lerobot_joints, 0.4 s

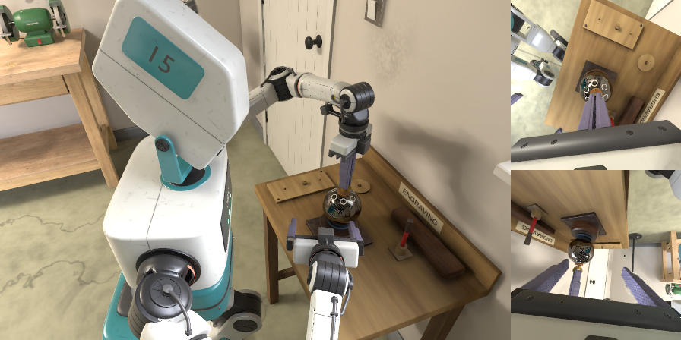R joints 66 50 -67 130 90 -39 -10, 366 45 191, 11 89 -44, -99 12 0, 128. L joints 105 41 -83 100 -76 104 -159, 445 184 206, 0 0 -100, 65 76 0, 3. Torso joints 216. Base. Camera 238 -567 872, -4 78 -63, 100 1 -5
{"right_j1.pos": 66.2, "right_j2.pos": 49.6, "right_j3.pos": -67.2, "right_j4.pos": 130.2, "right_j5.pos": 90.1, "right_j6.pos": -39.3, "right_j7.pos": -10.3, "right_grip.pos": 100, "left_j1.pos": 104.9, "left_j2.pos": 41.0, "left_j3.pos": -83.2, "left_j4.pos": 99.9, "left_j5.pos": -75.8, "left_j6.pos": 104.0, "left_j7.pos": -159.4, "left_grip.pos": 2, "t1.pos": 216.4, "forward.pos": 0.0, "left.pos": 0.0, "turn_left.pos": 0.0}

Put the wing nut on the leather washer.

{"right_j1.pos": 66.2, "right_j2.pos": 49.6, "right_j3.pos": -67.2, "right_j4.pos": 130.2, "right_j5.pos": 90.1, "right_j6.pos": -39.3, "right_j7.pos": -10.3, "right_grip.pos": 100, "left_j1.pos": 104.8, "left_j2.pos": 41.2, "left_j3.pos": -83.2, "left_j4.pos": 100.2, "left_j5.pos": -75.8, "left_j6.pos": 103.9, "left_j7.pos": -159.4, "left_grip.pos": 34, "t1.pos": 216.3, "forward.pos": 0.0, "left.pos": 0.0, "turn_left.pos": 0.0}
